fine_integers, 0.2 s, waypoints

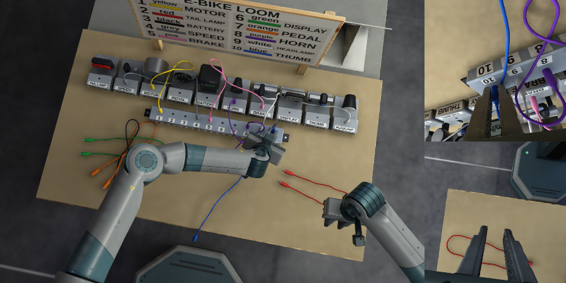R 447 -398 1032, -18 0 -98, 0 100 0, 28. L 726 -190 871, 60 -20 -78, 31 95 0, 12. Base. Camera 340 -67 2308, 22 5 -98, 19 -98 -1
44672,-39766,103219,21,-29648,40,2767,72612,-19022,87126,3844,24354,-1390,1162,0,0,0

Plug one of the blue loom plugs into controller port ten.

44790,-39813,103160,22,-29637,31,2768,72704,-18937,87197,3863,24509,-1350,0,-12,3,-1
